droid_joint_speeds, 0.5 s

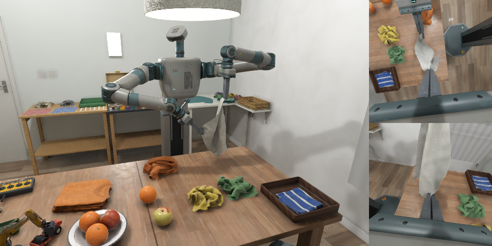R joints 77 41 -96 114 94 -37 -27, 525 2 231, 0 73 -68, 100 2 1, 2. L joints 102 40 -82 119 106 -99 -8, 497 164 431, 0 0 -100, -100 -1 0, 2. Torso joints 785. Base. Camera 1727 -461 712, -91 27 -32, 28 96 0

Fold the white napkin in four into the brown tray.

[0.47, -0.08, -0.15, 0.30, -0.11, -0.54, 0.60, 1.00, -0.11, 0.17, -0.04, 0.23, -0.10, 0.07, 0.03, 1.00, -0.007, 0.000, 0.000, 0.000]
